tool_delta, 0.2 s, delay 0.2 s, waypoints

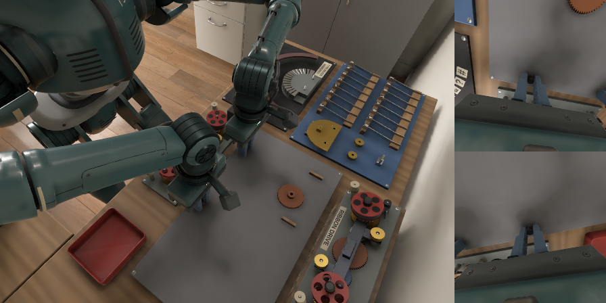R -43 533 254, -1 100 0, -57 0 -82, 14. L 54 534 392, 0 100 0, -57 0 -82, 14. Base. Camera 550, 2 81 58, 100 -2 0

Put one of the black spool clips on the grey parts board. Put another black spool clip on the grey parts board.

R500500503500501499487 L500500503500500499486 B500500500
